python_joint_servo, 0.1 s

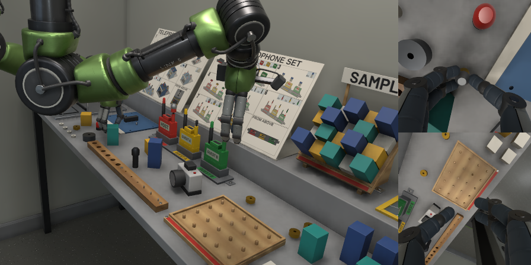R joints 40 -8 128 41 -105 118, 366 -370 252, 0 0 -100, -78 -62 0, 29, tips 0 -24 146, 12 23 147, -12 22 147. L joints 9 -18 98 -8 -44 -167, 388 279 28, -5 -2 -100, 95 31 -5, 12, tips 0 14 145, 12 -15 147, -12 -16 146. Torso joints 824. Base. Camera -111 -848 501, 59 73 -36, 79 -60 8
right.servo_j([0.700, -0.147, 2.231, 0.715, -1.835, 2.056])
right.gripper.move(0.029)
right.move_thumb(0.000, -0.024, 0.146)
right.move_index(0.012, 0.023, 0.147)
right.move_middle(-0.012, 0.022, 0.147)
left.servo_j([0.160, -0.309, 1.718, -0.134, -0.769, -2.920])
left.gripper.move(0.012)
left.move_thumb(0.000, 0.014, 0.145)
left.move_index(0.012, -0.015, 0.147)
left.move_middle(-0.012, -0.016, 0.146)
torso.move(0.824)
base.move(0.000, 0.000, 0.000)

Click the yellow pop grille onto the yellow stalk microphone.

right.move_index(0.012, 0.022, 0.147)
left.servo_j([0.159, -0.321, 1.786, -0.136, -0.826, -2.917])
left.gripper.move(0.000)
left.move_thumb(0.000, 0.003, 0.140)
left.move_index(0.012, -0.006, 0.143)
left.move_middle(-0.012, -0.007, 0.143)
